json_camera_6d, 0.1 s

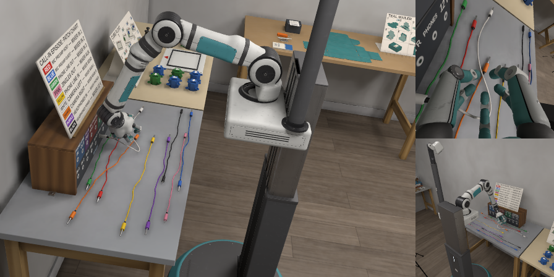R -337 -32 1959, 14 24 96, 79 56 -25, 39, tips 0 -28 146, 27 -9 146, 16 22 146, -16 22 146, -26 -9 147. Camera 1169, 13 -83 -55
{"arm": {"position": [-0.337, -0.032, 1.959], "rotation": [0.602, -0.791, 0.111, 0.787, 0.563, -0.252], "gripper": 0.039, "thumb": [0.000, -0.028, 0.146], "index": [0.027, -0.009, 0.146], "middle": [0.016, 0.022, 0.146], "ring": [-0.016, 0.022, 0.146], "little": [-0.026, -0.009, 0.147]}}

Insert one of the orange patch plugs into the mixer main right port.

{"arm": {"position": [-0.327, -0.043, 1.983], "rotation": [0.589, -0.799, 0.119, 0.799, 0.554, -0.236], "gripper": 0.040, "thumb": [0.000, -0.028, 0.146], "index": [0.027, -0.009, 0.146], "middle": [0.016, 0.022, 0.146], "ring": [-0.017, 0.023, 0.146], "little": [-0.026, -0.009, 0.147]}}
